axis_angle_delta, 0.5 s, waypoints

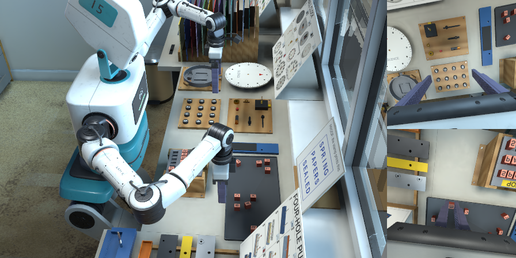R 440 -228 853, 1 0 -100, -2 100 0, 17. L 380 319 946, 0 0 -100, 0 -100 0, 128. Base. Camera 518 -1254 1958, -12 77 -62, 99 12 -5

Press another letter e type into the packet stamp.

right position: -10.8 8.4 4.0; rotation: 0.01 0.01 -1.00 49.1; gripper: 0.0
left position: 0.0 0.0 0.0
base: -0.1 0.0 0.0
